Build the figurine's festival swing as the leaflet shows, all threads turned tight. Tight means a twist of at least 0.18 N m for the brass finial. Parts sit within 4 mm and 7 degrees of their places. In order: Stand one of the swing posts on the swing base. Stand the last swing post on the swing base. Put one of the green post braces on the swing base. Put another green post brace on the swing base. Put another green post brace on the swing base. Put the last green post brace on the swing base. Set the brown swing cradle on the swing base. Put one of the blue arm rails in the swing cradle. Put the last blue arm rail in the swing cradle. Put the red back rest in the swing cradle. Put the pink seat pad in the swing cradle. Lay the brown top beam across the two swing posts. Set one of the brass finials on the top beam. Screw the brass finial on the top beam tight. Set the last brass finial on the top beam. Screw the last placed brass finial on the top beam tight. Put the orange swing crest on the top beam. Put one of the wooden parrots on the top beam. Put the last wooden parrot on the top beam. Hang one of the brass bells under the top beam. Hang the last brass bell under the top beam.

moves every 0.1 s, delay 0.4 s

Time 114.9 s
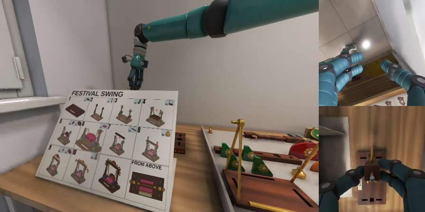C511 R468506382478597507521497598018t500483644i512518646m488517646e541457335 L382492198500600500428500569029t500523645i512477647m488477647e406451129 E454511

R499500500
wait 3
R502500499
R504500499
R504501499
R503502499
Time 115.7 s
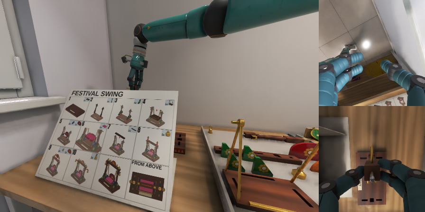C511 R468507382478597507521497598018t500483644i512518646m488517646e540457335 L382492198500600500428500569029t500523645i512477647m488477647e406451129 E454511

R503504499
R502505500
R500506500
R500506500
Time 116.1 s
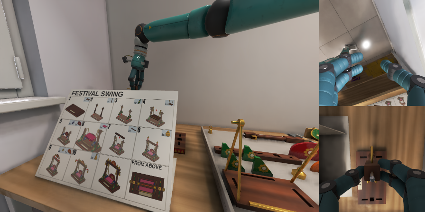C511 R469507382478597507521497598018t500483644i512518646m488517646e542457335 L382492198500600500428500570029t500523645i512477647m488477647e406451129 E454511

R500506499
R500507500
R500509500
R500511501
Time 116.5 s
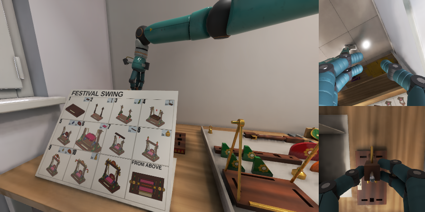C511 R469509382478597507521497598018t500483644i512518646m488517646e543458335 L382492198500600500428500570029t500523645i512477647m488477647e406451129 E454511

R500500501
hold
hold
hold
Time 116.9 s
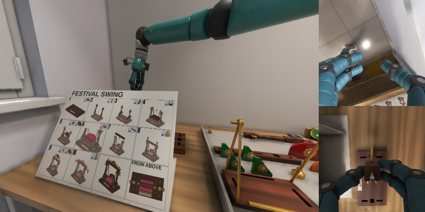C511 R469509382477597508521497598018t500483644i512518646m488517646e543458336 L382492198500600500428500570029t500523645i512477647m488477647e406452130 E454511

hold
hold
R500502500
R500503500
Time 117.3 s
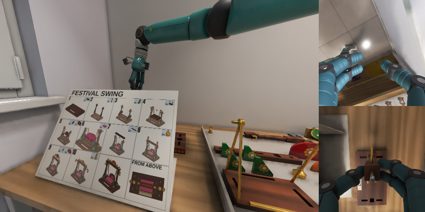C511 R469509382478597507521497598018t500483644i512518646m488517646e543458335 L381492198500600500428500570029t500523645i512477647m488477647e406451129 E454511

R500504500
R500506500
R500507500
R500509501
R500510501
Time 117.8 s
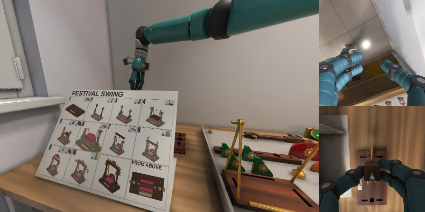C511 R469509382478597508521497598018t500483644i512518646m488517646e543458335 L382492198500600500428500570029t500523645i512477647m488477647e406451129 E454511

R500511501499499499500
R500513501
R500514500
R500501501500500499500 L499500502
hold
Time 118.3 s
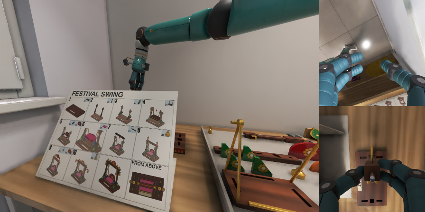C511 R469509382477597508521497598018t500483644i512518646m488517646e543458336 L382492198500600500428500569029t500523645i512477647m488477647e405452130 E454511

hold
hold
hold
hold
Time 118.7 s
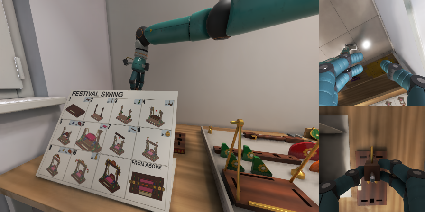C511 R469509382478597508521497598018t500483644i512518646m488517646e543458336 L381493198500600500428500569029t500523645i512477647m488477647e405451130 E454511

R500499500499500500500
R500497500 L500501500
R500494500
R500494499
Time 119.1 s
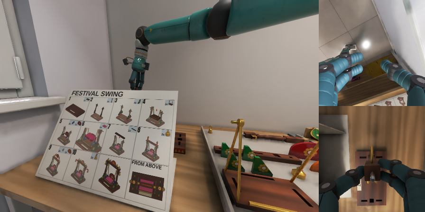C511 R469509382478597508521497598018t500483644i512518646m488517646e543458336 L381492198500600500428500570029t500523645i512477647m488477647e405451129 E454511

R500497499
R500500500
hold
hold
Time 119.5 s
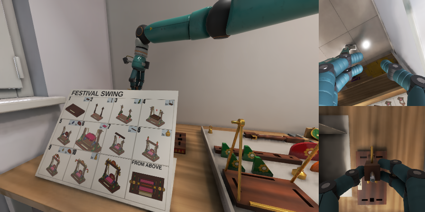C511 R469507382478597507521498598018t500483644i512518646m488517646e543458335 L382492198500600500428500570029t500523645i512477647m488477647e406451129 E454511

hold
R500502501
R500503502
R500505502
R500506501
R500506500
R501505500
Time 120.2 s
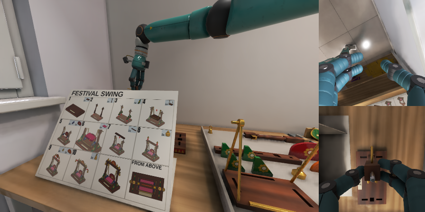C511 R469507382478597507521498598018t500483644i512518646m488517646e543457335 L381492198500600500428500569029t500523645i512477647m488477647e406451129 E454511

R501507500
R500509500
R500511501
R500500501500500500500
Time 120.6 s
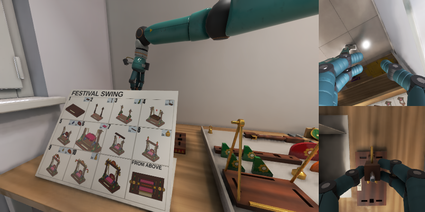C511 R469509382478597507521498598018t500483644i512518646m488517646e543458335 L382492198500600500428500570029t500523645i512477647m488477647e406451129 E454511

R501500501500500499500
hold
hold
hold
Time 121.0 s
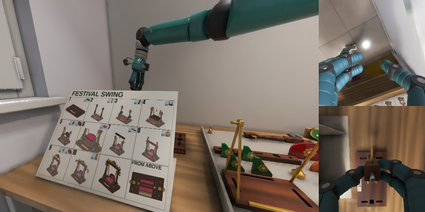C511 R469509382477597507521498598018t500483644i512518646m488517646e543459336 L381492198500600500428500569029t500523645i512477647m488477647e406452130 E454511

hold
hold
R500502500
R501504500
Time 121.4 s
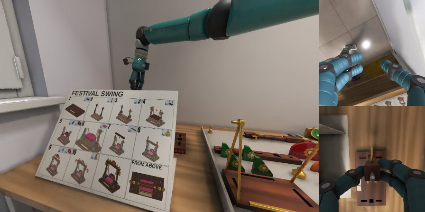C511 R469509382478597507521497598018t500483644i512518646m488517646e543458336 L381492198500600500428500570029t500523645i512477647m488477647e406451129 E454511

R501505500
R500506500
R500507501
R500509501
R501510501
R501511501
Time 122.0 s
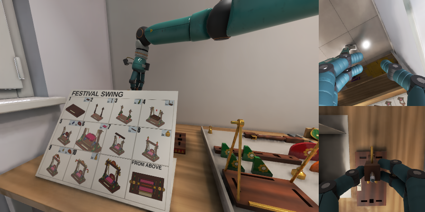C511 R469509382477597508521497598018t500483644i512518646m488517646e543458336 L381492198500600500428500569029t500523645i512477647m488477647e406452129 E454511

R501512501
R501513501
R500501502500500500500 L500500502
R501501502500500499500
hold
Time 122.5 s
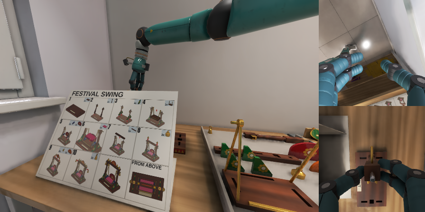C511 R469509382477597508521497598018t500483644i512518646m488517646e543459336 L381492198500600500428500569029t500523645i512477647m488477647e406452130 E454511

hold
hold
R500502501
hold
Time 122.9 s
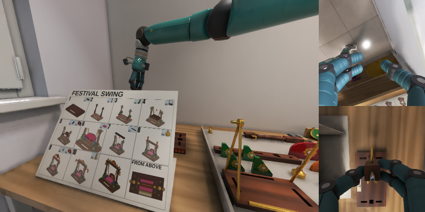C511 R469509382477597508520497598018t500483644i512518646m488517646e543458336 L382493198500600500428500570029t500523645i512477647m488477647e405452129 E454511

R500499501499500499500
R501497500
R500495500
R500493500
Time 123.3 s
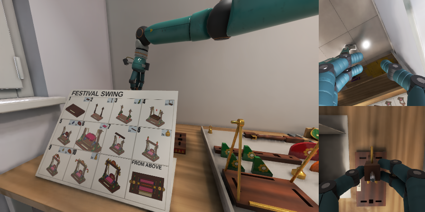C511 R469509382477597508520497598018t500483644i512518646m488517646e543458336 L382492198500600500428500570029t500523645i512477647m488477647e406451129 E454511

hold
hold
L499501500
hold
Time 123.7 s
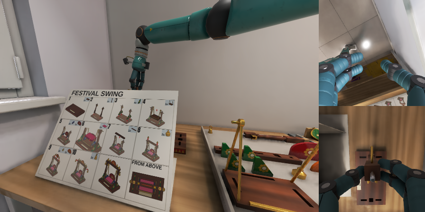C511 R470508382478597507521497598018t500483644i512518646m488517646e543458335 L382492198500600500428500570029t500523645i512477647m488477647e406451129 E454511

hold
hold
hold
R500502499
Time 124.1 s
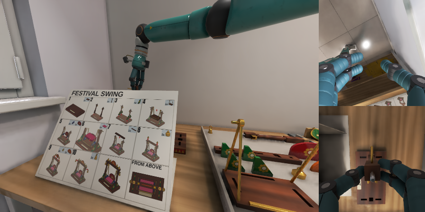C511 R470507382478597507520497598018t500483644i512518646m488517646e543457335 L381492198500600500428500570029t500523645i512477647m488477647e406451129 E454511

R500503499
R501503500
R500503500
R500504500
R500504499
R500503500
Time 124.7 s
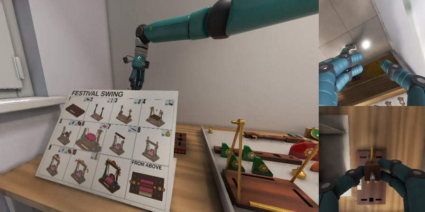C511 R470507382478597507520497598018t500483644i512518646m488517646e543458335 L381492198500600500428500569029t500523645i512477647m488477647e406451129 E454511

R500503500
R500504500
R500500500 L500500500
hold
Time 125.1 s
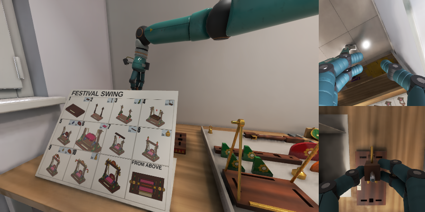C511 R470509382478597507520497598018t500483644i512518646m488517646e543458335 L381492198500600500428500569029t500523645i512477647m488477647e406451129 E454511

hold
hold
hold
hold
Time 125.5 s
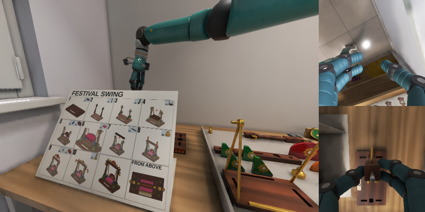C511 R470509382478597507520497598018t500483644i512518646m488517646e543458335 L381492198500600500428500570029t500523645i512477647m488477647e406451129 E454511

hold
hold
R500501500
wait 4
R500500500
hold
R500499499
R499498500
R498498501
R499498501
R500498501
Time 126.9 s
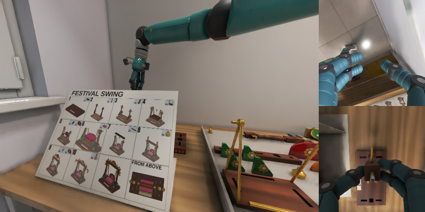C511 R470509382478597507520497598018t500483644i512518646m488517646e543458335 L381492198500600500428500570029t500523645i512477647m488477647e406451129 E454511

hold
R500500501
R500501500
R500502500
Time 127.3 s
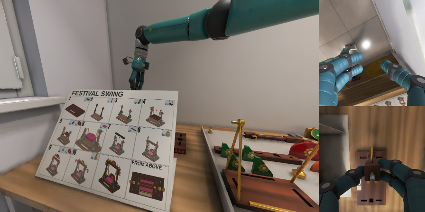C511 R469508382478597507520497598018t500483644i512518646m488517646e542458335 L381492198500600500428500570029t500523645i512477647m488477647e406451129 E454511

hold
R501501500
R501501500
R500502500
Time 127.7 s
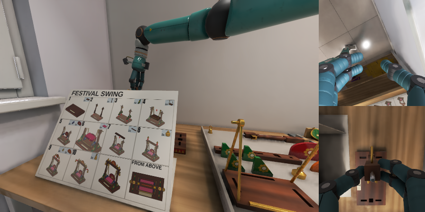C511 R469508382478597507520497598018t500483644i512518646m488517646e542458335 L381492198500600500428500569029t500523645i512477647m488477647e406451129 E454511

hold
R500502500
hold
R501501499
R503500499
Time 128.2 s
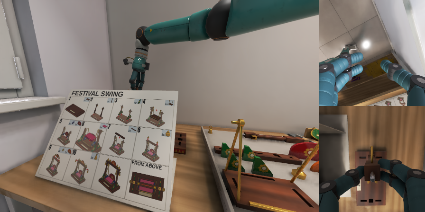C511 R469509382478597507520497598018t500483644i512518646m488517646e543458335 L381492198500600500428500569029t500523645i512477647m488477647e406451129 E454511

R502500500
R501499500
R499498498
hold
R498498499
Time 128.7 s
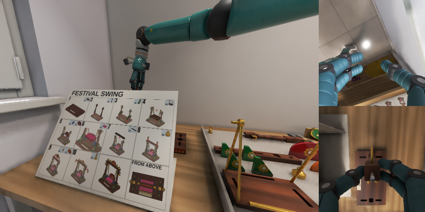C511 R470509382478597507520497598018t500483644i512518646m488517646e543458335 L381492198500600500428500570029t500523645i512477647m488477647e406451129 E454511

R499498499
R499499499
R500500500
R500502500
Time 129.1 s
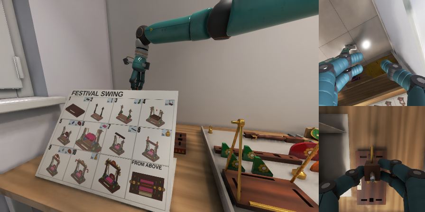C511 R470508382478597507520497598018t500483644i512518646m488517646e544458335 L381492198500600500428500570029t500523645i512477647m488477647e406451129 E454511

hold
R500501500
R500501500
R500502500
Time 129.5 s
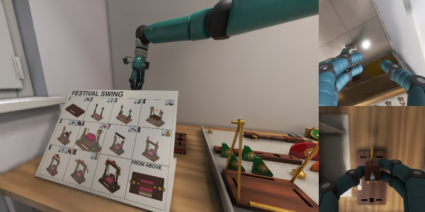C511 R470508382478597507520497598018t500483644i512518646m488517646e543458335 L381492198500600500428500570029t500523645i512477647m488477647e406451129 E454511

hold
R500502500
hold
R500501500
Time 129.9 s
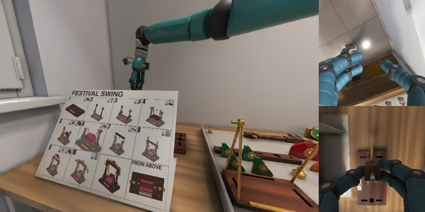C511 R470509382478597507521497598018t500483644i512518646m488517646e543458335 L381492198500600500428500569029t500523645i512477647m488477647e406451129 E454511

R500500501
R499500501
R498499500
R498498501
hold
R500497501
R501498501
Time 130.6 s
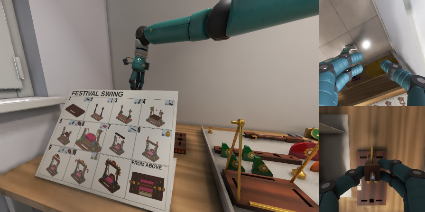C511 R469509382478597507520497598018t500483644i512518646m488517646e543458335 L381492198500600500428500570029t500523645i512477647m488477647e406451129 E454511

hold
hold
R500501500
R500502500
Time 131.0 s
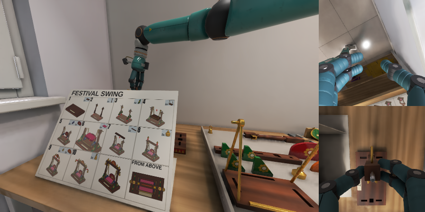C511 R469508382478597507520497598018t500483644i512518646m488517646e542458335 L381492198500600500428500570029t500523645i512477647m488477647e406451129 E454511

R500502500
Rm500480491
R500501500
R500502500
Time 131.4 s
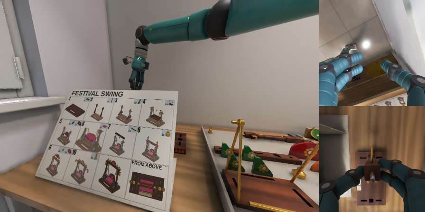C511 R469508382478597507520497598018t500483644i512518646m488517646e542458335 L381492198500600500428500569029t500523645i512477647m488477647e406451129 E454511

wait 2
R500502499
R500501501
R501500502
R501499501
R502498501
hold
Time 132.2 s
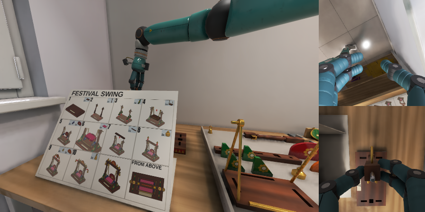C511 R469509382478597507520497598018t500483644i512518646m488517646e542459335 L381492198500600500428500569029t500523645i512477647m488477647e406452129 E454511

hold
R501498500
hold
hold
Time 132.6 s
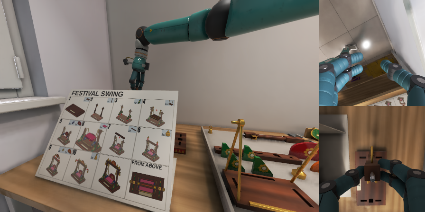C511 R470509383478597507520497598018t500483644i512518646m488517646e543459335 L381492198500600500428500570029t500523645i512477647m488477647e406451129 E454511

R500501499
R500502499
R500502500
hold
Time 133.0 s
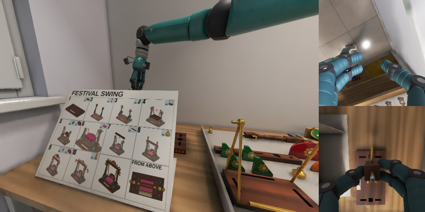C511 R470508383478597507521497598018t500483644i512518646m488517646e543458335 L381492198500600500428500570029t500523645i512477647m488477647e406451129 E454511

R500501500
R500502500
hold
R500502500
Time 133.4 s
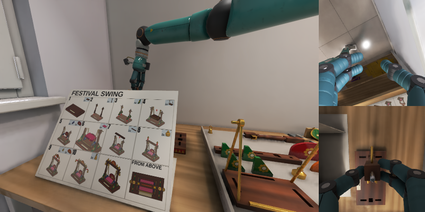C511 R470509383478597507521497598018t500483644i512518646m488517646e543459335 L381492198500600500428500569029t500523645i512477647m488477647e406451129 E454511

R500502499
R501500499
hold
R501500500
R500498499
R500499498
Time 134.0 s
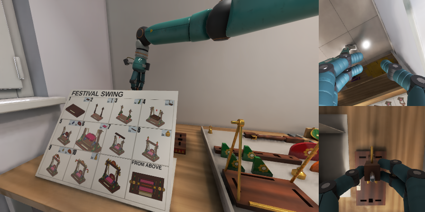C511 R470509382478597507520497598018t500483644i512518646m488517646e543459336 L381492198500600500428500569029t500523645i512477647m488477647e406452129 E454511

R500498498
R500498499
hold
hold
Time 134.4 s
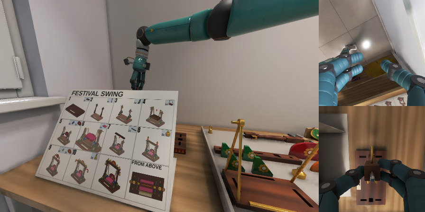C511 R470509382478597507520497598018t500483644i512518646m488517646e544458336 L381492198500600500428500570029t500523645i512477647m488477647e406451129 E454511

R499501500
hold
R500502500
hold
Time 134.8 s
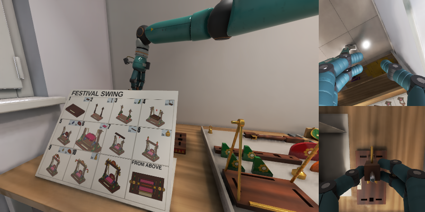C511 R470508382478597507520497598018t500483644i512518646m488517646e544458335 L381492198500600500428500570029t500523645i512477647m488477647e406451129 E454511

R500501500
R500501500
R500502499
hold
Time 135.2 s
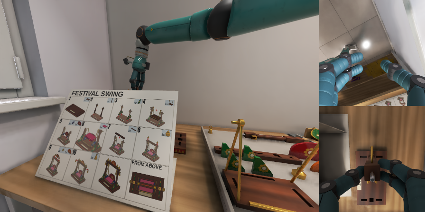C511 R470509382478597507520497598018t500483644i512518646m488517646e544458335 L381492198500600500428500569029t500523645i512477647m488477647e406451129 E454511

R501502501
R501501501
R499500499
hold
R498499499
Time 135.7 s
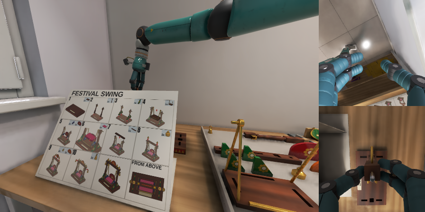C511 R470509382478597507520497598018t500483644i512518646m488517646e544459336 L381492198500600500428500570029t500523645i512477647m488477647e406452129 E454511

R498498499
hold
R499498500
R499498501
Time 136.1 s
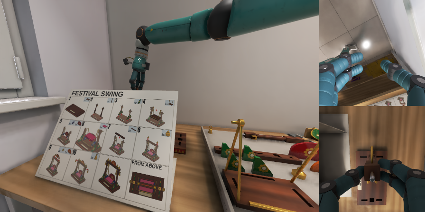C511 R470509381478597507521497598018t500483644i512518646m488517646e544458336 L381492198500600500428500570029t500523645i512477647m488477647e406451129 E454511

hold
R500500500
R500501500
R500502500
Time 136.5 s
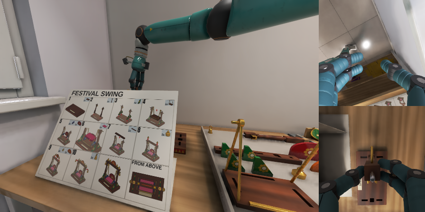C511 R469508381478597507520497598018t500483644i512518646m488517646e543458335 L381492198500600500428500570029t500523645i512477647m488477647e406451129 E454511

R500502500
hold
R500501500
R500502500
hold
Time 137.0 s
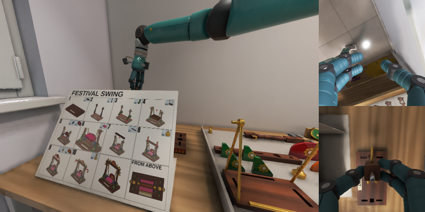C511 R469509381478597507520497598018t500483644i512518646m488517646e543458335 L381492198500600500428500569029t500523645i512477647m488477647e406451129 E454511

R501502500
hold
R499500501
hold
R499499501
R500498502
hold
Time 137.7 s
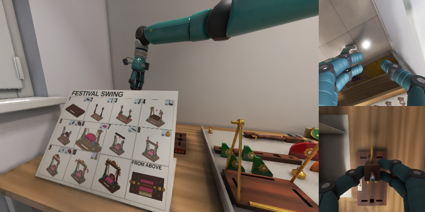C511 R469509381478597507521497598018t500483644i512518646m488517646e543459336 L381492198500600500428500569029t500523645i512477647m488477647e406451129 E454511

R499498501
R499498501
hold
R500500500
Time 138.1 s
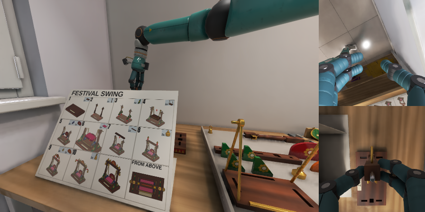C511 R469509382478597507521497598018t500483644i512518646m488517646e542459335 L381492198500600500428500570029t500523645i512477647m488477647e406451129 E454511

R500501500
hold
R500502500
R500502500
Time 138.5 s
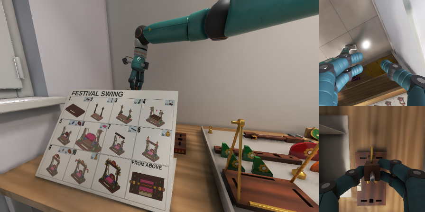C511 R469508382478597507520497598018t500483644i512518646m488517646e542459335 L381492198500600500428500570029t500523645i512477647m488477647e406451129 E454511

hold
R501501500
R501502500
hold
